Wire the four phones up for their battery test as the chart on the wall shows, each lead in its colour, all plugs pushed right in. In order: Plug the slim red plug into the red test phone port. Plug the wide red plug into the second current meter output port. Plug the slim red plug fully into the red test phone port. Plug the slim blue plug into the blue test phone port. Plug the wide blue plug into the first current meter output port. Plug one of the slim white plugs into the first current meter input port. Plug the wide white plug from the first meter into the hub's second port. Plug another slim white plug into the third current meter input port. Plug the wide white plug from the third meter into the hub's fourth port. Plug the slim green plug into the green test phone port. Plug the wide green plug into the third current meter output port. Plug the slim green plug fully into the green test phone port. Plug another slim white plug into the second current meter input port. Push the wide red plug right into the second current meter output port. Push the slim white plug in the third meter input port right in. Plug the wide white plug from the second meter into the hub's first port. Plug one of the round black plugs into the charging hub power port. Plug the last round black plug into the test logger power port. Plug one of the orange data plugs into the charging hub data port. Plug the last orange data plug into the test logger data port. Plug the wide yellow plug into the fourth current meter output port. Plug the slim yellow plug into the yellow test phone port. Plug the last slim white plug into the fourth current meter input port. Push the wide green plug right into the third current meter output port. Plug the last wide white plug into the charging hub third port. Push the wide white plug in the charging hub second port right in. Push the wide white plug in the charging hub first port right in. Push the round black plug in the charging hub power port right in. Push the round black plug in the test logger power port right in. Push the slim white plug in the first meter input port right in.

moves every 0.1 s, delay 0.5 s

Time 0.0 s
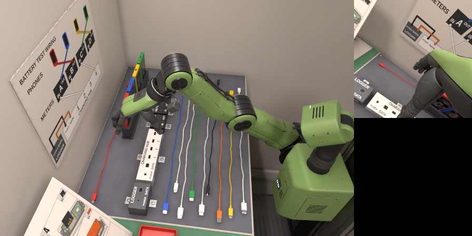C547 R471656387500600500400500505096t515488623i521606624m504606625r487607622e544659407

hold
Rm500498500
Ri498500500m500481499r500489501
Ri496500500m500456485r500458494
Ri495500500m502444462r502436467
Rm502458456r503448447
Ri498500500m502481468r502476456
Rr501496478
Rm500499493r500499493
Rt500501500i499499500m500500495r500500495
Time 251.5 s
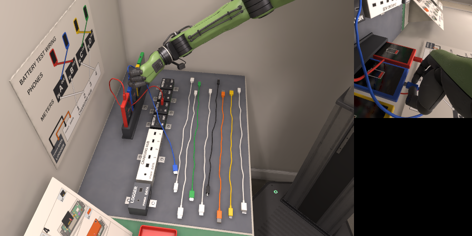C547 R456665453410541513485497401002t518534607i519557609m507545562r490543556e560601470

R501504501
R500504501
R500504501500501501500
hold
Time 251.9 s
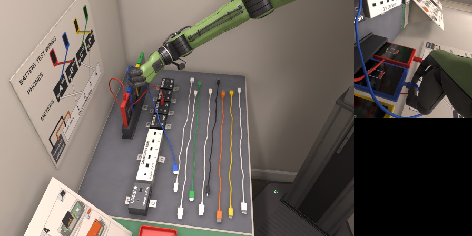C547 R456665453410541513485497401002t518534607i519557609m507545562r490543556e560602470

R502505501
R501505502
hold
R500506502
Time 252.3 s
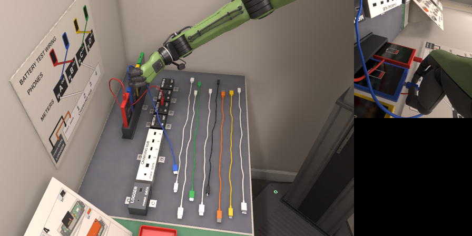C547 R456665453410541513485497401002t518534607i519557609m507545562r490543556e560602469

R501506502
hold
hold
hold
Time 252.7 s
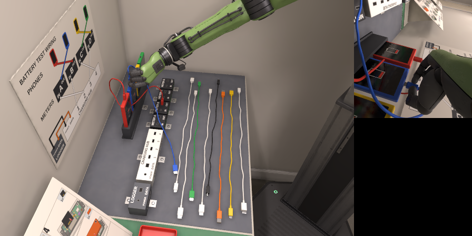C547 R456665454409540513484496401001t518534607i519557609m507545562r490543556e560602468

R502505502
R502505502500500499500
R503506502
R502506502
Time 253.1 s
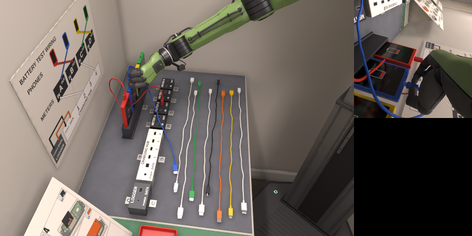C547 R456666454409540513485496401001t517534607i519557609m507545562r490543556e560603469

R501506502
R501506503
R501506503
hold
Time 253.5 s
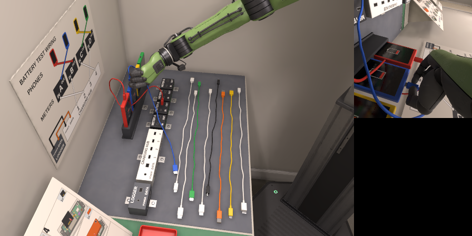C547 R456666454409540512485496401001t517534607i519557609m507545562r490543556e560602469

R500506503501501500500
hold
R501507503500501500500
hold
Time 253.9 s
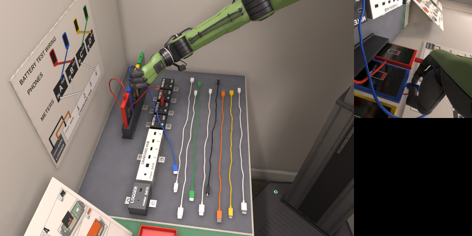C547 R456666454409540512485496401001t517535607i519557609m507545562r490543556e560603469

hold
hold
hold
hold
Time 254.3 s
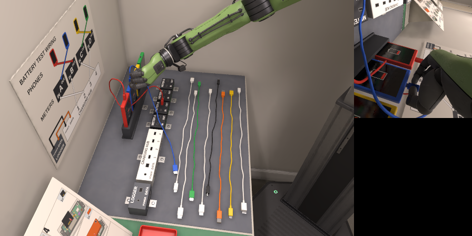C547 R456666454409539513485496401001t517534607i519557609m507545562r490543556e560603468

hold
hold
hold
hold
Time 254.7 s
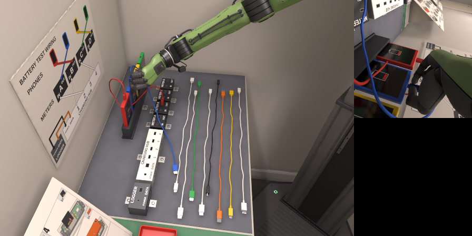C547 R456667454409539513485496401001t517534607i519557609m507545562r490543556e560603468

hold
hold
hold
hold
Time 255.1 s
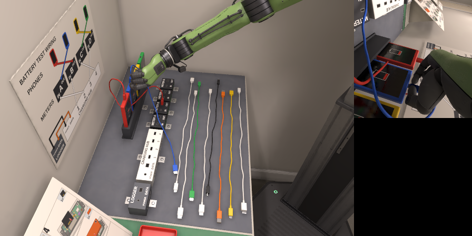C547 R456667454409539513485496401001t518534607i519557609m507545562r490543556e560604468

R500502502
R499502501
hold
R499502501
Rt503522486i504480486
hold
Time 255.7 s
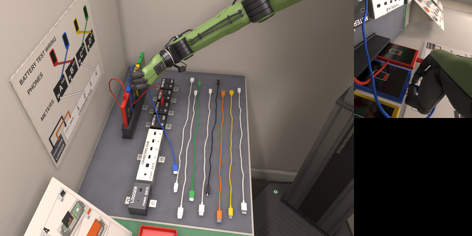C547 R456668454409539513484496401001t519535607i519557609m507545562r490543556e560604468

hold
R499501500 B500500500
hold
hold
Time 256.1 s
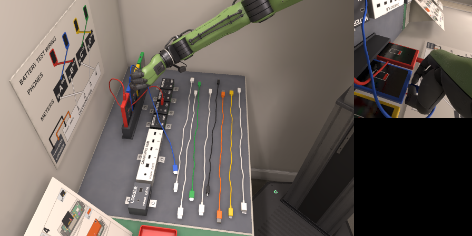C547 R456667454409539513484496401001t519534607i519557609m507545562r490543556e560604467

hold
R499501501t502514492i502487492
Rt500503499i500497499
Rt500499500i499501500
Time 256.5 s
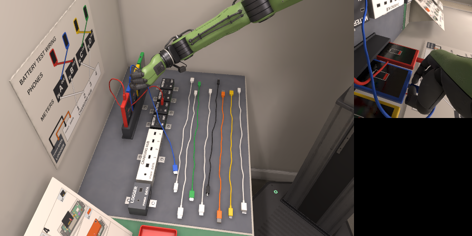C547 R456667454409540513484496401001t519534607i519557609m507545562r490543556e560604468

Rt500497500i498503500
R498500502t500496500i499504500
R497497501500500501500t500496500i499504500
R496496500t500498500i499503500
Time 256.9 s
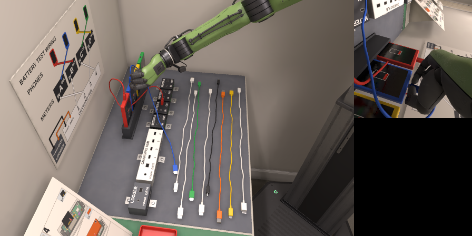C547 R456667454409540513484496401001t519534607i519557609m507545562r490543556e560604468

R496496500500500501500i500503500m500499502r500499502
R497497500t499501499i500502499m500499507r500499505
R498497500i500501499m500499509r500499505
Ri500500499m500499507r500499505
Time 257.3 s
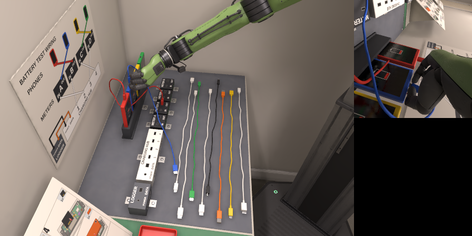C547 R456668454409540514484496401005t519532607i519559609m507545562r490543556e560604467

Rm499500505r500499505
Rr500499504
Rm500500502r500499503
hold
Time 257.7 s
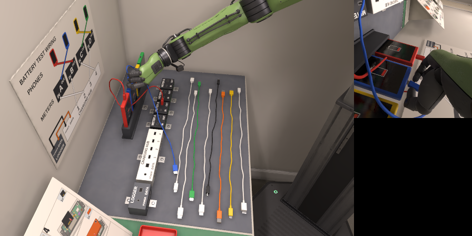C547 R454666454409539513484496401008t518530607i518563609m507544565r490542558e559604468

R500499500m500500501
R499498500500501501500
R498498500
hold
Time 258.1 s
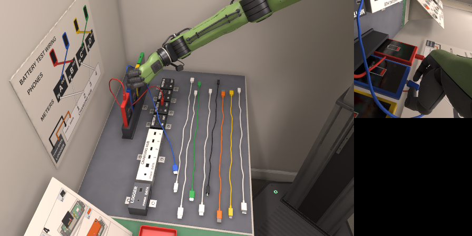C547 R454666454409538513484496401007t518531606i518563608m506543573r490541564e559603468

R499500500
hold
hold
hold
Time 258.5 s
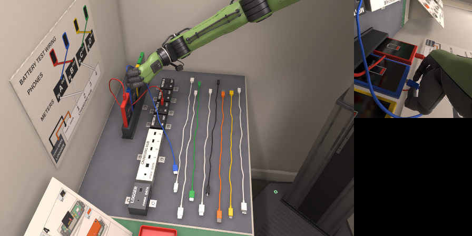C547 R453665455408538514483496402007t518531606i518563608m506543574r490540566e559603467

Rt500504500i500496500
Rt500505500i500495500
hold
Ri501495500
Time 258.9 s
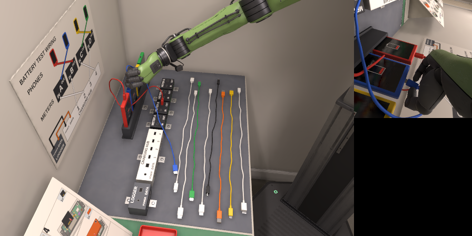C547 R453665455408538515483496402007t518531606i518563608m506543574r490540566e558603466

Rt500500498i500497498
Rt501506496i502492495m500500498r500500498
Rt502512492i503488491m500500497r500500497
Rt502513493i503488493m500500497
Rt501513493i501487493m500500497r500500497
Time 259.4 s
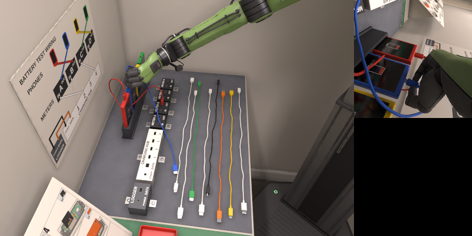C547 R453665455408538515483496402002t518535607i518560608m506543574r490540566e558603466

R501501501t501513494m500500497r500500497
Rm500500497
Rt503512494m500500497r500500497
hold
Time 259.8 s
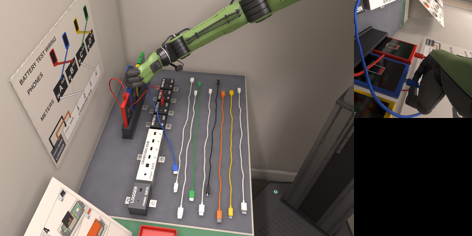C547 R453665454408538515483496402000t518535605i520558607m506543572r490540564e558603466

Rm500500497r500501497
hold
hold
Rm500501498r500501499
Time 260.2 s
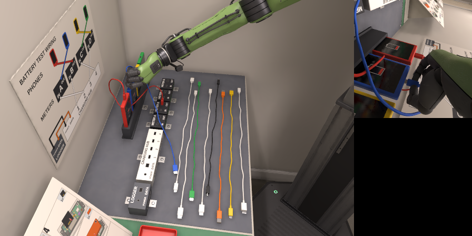C547 R453665454409538514483496402000t517536605i519558607m506543568r490540561e558603466

hold
hold
Rm500501499r500501499
hold
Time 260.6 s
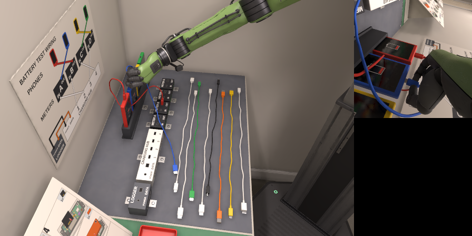C547 R453665454408538514483496402000t518536605i519558607m506543565r490541557e558603467

hold
R500500499t503516491i503484490
Rt503517490i503483489
R501501499t503518490i503482489
R502501499500500499500i503482489
R502502500
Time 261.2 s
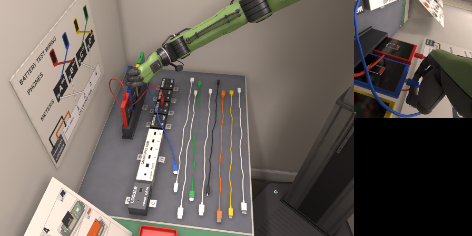C547 R453665454408538514483496402000t518536605i519558607m506545563r490543556e558603466

R501502501
R500503501500500501500
R500504501
R501504502
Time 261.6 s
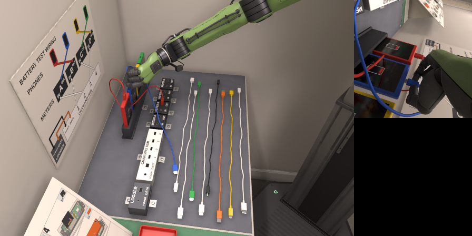C547 R453665454408538514483496402000t517536605i519557607m506545563r490543556e558603466

R501504502
R501505502
R500506502500501501500
R501506502
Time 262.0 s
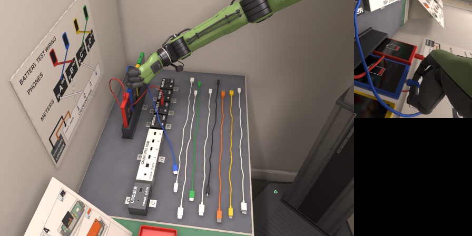C547 R454666454408537514483496402000t517537605i519557607m506545563r490543556e559603466

R502507502501500500500
hold
R501506503t506518490
hold
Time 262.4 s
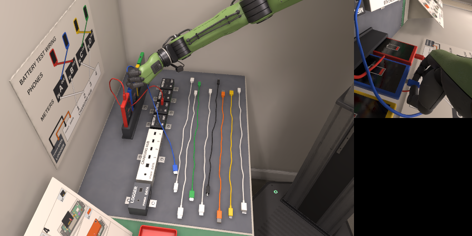C547 R454666454408537514483496402000t516537605i519557607m506545563r490543556e558603466

hold
R502507502
hold
R502508503
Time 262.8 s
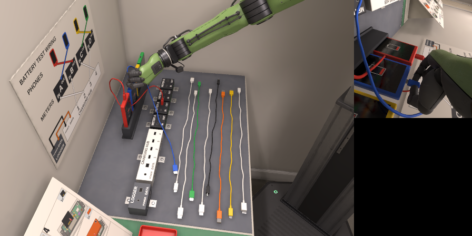C547 R454666454408536514483496402000t516537605i519557607m506545563r490543556e558604465

R501508503500501500500
R502509503
hold
R502510503
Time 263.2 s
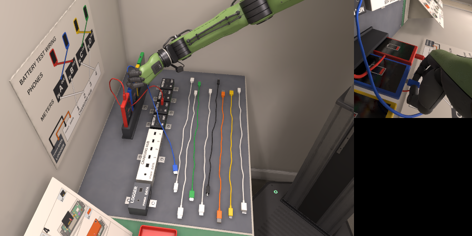C547 R454666454408536514483496402000t517537605i519557607m506545563r490543556e558604465

R501510504501501500500
R501510504
R502510504
hold
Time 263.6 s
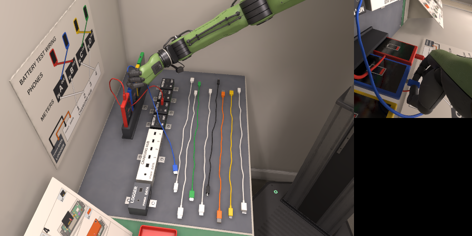C547 R454666454408535514483495402000t516537605i519557607m506545563r490543556e558604464

hold
hold
R502509503
R503509502500500499500
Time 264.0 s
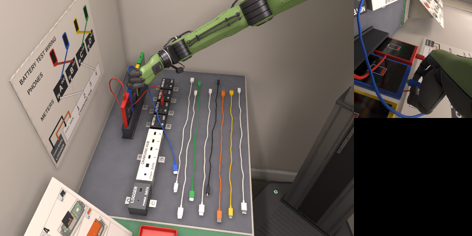C547 R454666454407535515483496402000t516537605i519557607m506545563r490543556e558605464

R503509501500500498500
hold
R501509503501501500500t508518490i504482488
R500509503501501501500
R500509503
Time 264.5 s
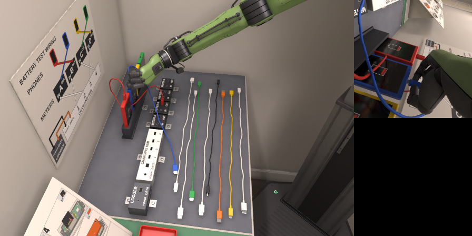C547 R454666454407535515483496402000t516537605i519557607m506545563r490543556e558605464

R500509504500501500500
R501510505
R502510504
R503510503t503518489
